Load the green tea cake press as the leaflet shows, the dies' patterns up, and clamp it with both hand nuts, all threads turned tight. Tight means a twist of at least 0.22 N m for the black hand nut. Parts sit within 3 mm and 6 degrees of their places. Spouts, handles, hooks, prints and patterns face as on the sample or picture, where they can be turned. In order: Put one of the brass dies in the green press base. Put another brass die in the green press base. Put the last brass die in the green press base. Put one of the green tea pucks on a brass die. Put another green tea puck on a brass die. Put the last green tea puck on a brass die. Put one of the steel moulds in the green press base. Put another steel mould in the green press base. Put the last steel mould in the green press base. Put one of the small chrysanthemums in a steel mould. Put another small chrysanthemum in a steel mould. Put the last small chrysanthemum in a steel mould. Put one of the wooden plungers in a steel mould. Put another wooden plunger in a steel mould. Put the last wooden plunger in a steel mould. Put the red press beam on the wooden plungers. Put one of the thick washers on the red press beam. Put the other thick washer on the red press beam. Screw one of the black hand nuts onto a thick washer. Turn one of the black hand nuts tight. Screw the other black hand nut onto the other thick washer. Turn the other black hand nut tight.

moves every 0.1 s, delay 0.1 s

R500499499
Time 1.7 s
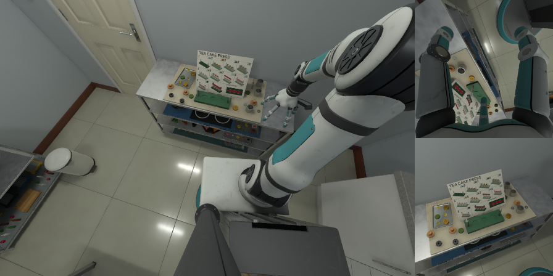C566 R589656361500600500400500506158t500410647i585472647m553573647r447573647l415472647e555528290

R499492503500501500500t500504500i496501500m498497500r502497500l504501500
R496482509500502500500t500507500i493502500m496494500r504494500l507502500
R492479519500502500500t500510500i491503500m494492500r506492500l509503500
R487484529500503500500t500510500i491503500m494492500r506492500l509503500
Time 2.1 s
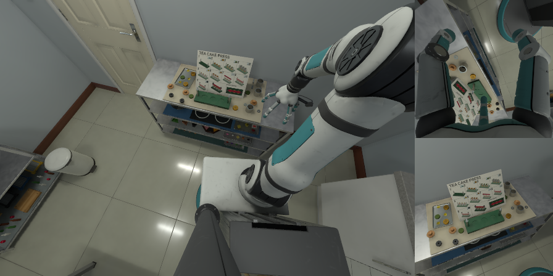C566 R587650365500600500400500508149t500417647i578474647m549567647r451567647l422474647e554527290

R484494535500503500500t500509500i490503500m494492500r506492500l510503500
R483504537500503500500t500506500i490504500m494491500r506491500l510504500
R483512536501504500500t500505500i490504500m494491500r506491500l510504500
R482516534501504501500t500505500i490504500m494491500r506491500l510504500
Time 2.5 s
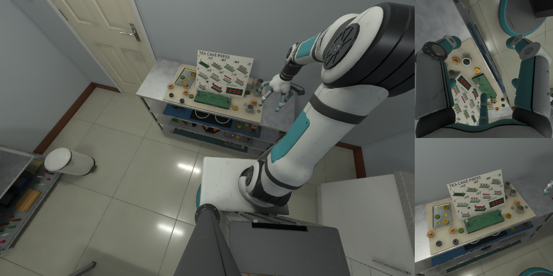C566 R581650379501600499401501512128t500426647i568478647m542558647r458558647l432478647e554530297

R480516533501503501500t500506500i490503500m493491500r507491500l510503500
R479516532501503500500t500507500i489503500m493491500r507491500l511503500
R479516531501503500500t500508500i489503500m493491500r507491500l511503500
R478517531501503500500t500509500i489503500m493491500r507491500l511503500
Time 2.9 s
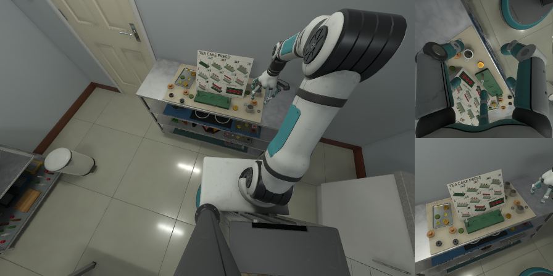C566 R571658395500600500402500518103t500435647i554482647m533546647r467546647l446482647e553539312

R478518531501503500500t500509500i489504500m493491500r507491500l511504500
R479519530500504500500t500509500i489504500m493491500r507491500l511504500
R481521528500504501500t500509500i489504500m493490500r507490500l511504500
R482526525501503501500t500510500i489504500m493491500r507491500l511504500
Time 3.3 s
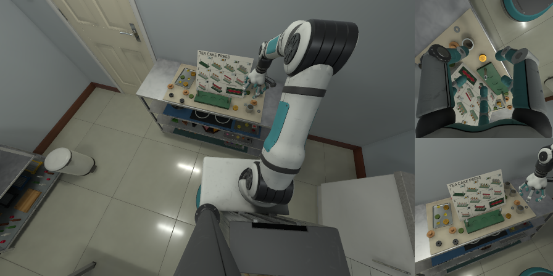C566 R561667408500600499403500523078t500446647i542487647m525535647r475535647l458487647e550548324

R485531522501503500500t500510500i494502500m497495500r503495500l506502500
R487534518501503500500t500511500i495501500m498496500r502496500l505501500
R489537515501504500500t500511500
R491538512501504500500t500506500
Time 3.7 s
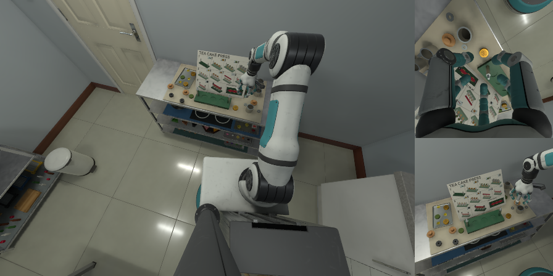C566 R555682417500600500404500528059t500460647i534489647m522529647r478529647l466489647e548560334

R493540509501503500500t500502499i498501499m499499499r501499499l502501499
R496540507501503500500t500502500i500500499l500500499
R497541505501503500500
R498541504500503500500t500502500i501500500l499500500
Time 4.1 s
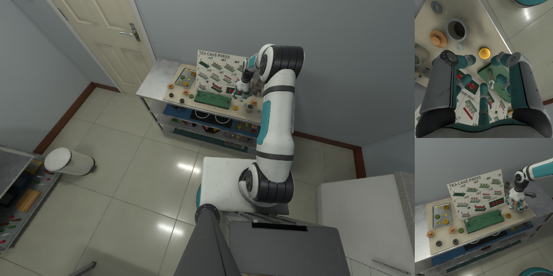C566 R553700421500600500405500533055t500463647i533489646m521528646r479528646l467489646e547572342

R498540502500503500500
R499537501501503500500
R500530500501503500500
R500521499
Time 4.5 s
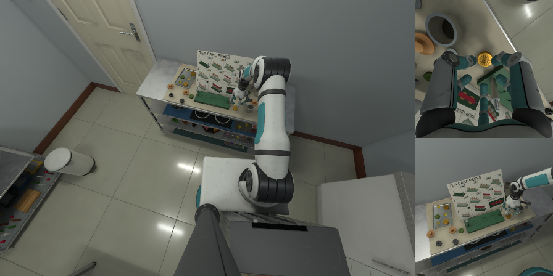C566 R552715422500600500407501536054t500464647i534489646m521528646r479528646l466489646e547582345

R500512499
R501505499
hold
hold
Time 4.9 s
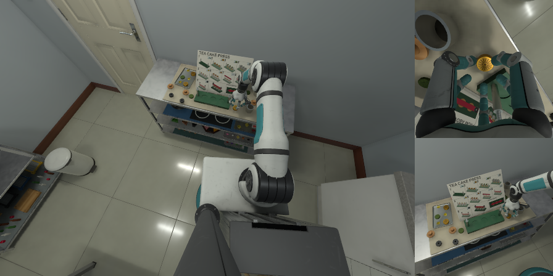C566 R552720422501600500407500537054t500464647i534489646m521528646r479528646l466489646e547587347

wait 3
R501498498
hold
hold
R501500499
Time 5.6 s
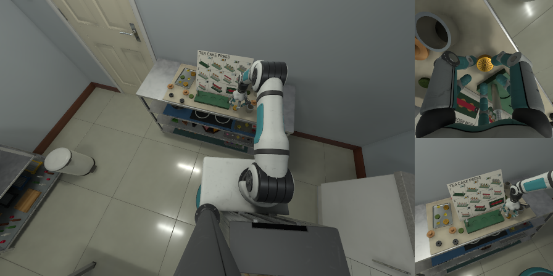C566 R552719422501600500407500537054t500464647i534489646m521528646r479528646l466489646e547587347

R500510498500501501500
R499520497
R499521498
R499516499
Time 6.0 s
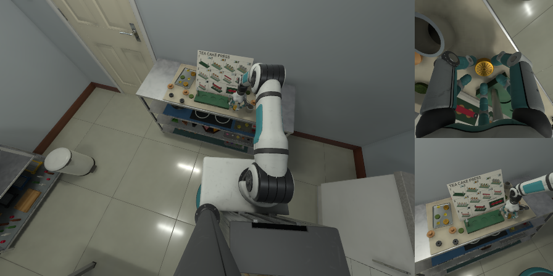C566 R552725421500600500407500538054t500464647i534489646m521528646r479528646l466489646e547590348

R500508499
hold
hold
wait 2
R501500499
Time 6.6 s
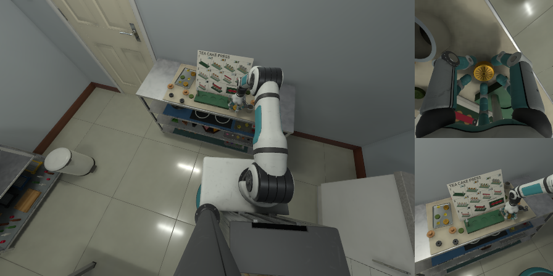C566 R551728421500600500407500538054t500464647i534489646m521528646r479528646l466489646e547593349

R501501499
R501502499
R500502499
R500502499
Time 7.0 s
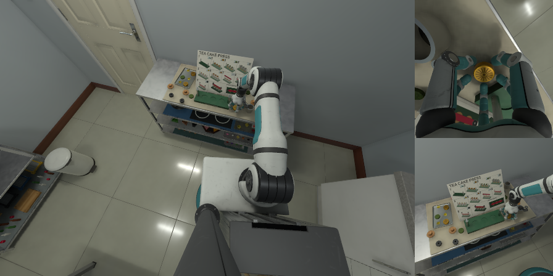C566 R551729421500600500407500538054t500464647i534489646m521528646r479528646l466489646e547594349

R501502499
R501502499
R501502499
R500501499
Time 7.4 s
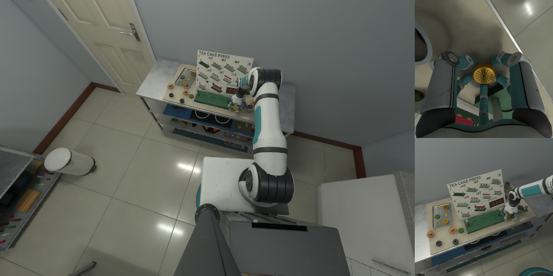C566 R551731421500600500407500538054t500464647i534489646m521528646r479528646l466489646e547595349

R500501499
R500502499m500501501
R501503499
R501499499
